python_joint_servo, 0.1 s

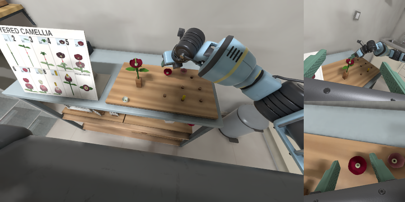R joints 107 18 -72 87 -132 74 45, 668 -22 102, 57 22 -79, 36 -93 0, 61. L joints 33 55 51 127 -60 69 -15, 396 367 367, 64 -77 -7, -76 -64 7, 110. Torso joints 321. Base. Camera 210 9 447, 53 7 -85, 13 -99 0
right.servo_j([1.866, 0.320, -1.260, 1.514, -2.299, 1.288, 0.778])
right.gripper.move(0.061)
left.servo_j([0.571, 0.956, 0.896, 2.209, -1.052, 1.205, -0.263])
left.gripper.move(0.110)
torso.move(0.321)
base.move(0.000, 0.000, 0.000)

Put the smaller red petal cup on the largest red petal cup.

right.servo_j([1.839, 0.321, -1.271, 1.508, -2.322, 1.262, 0.781])
right.gripper.move(0.060)
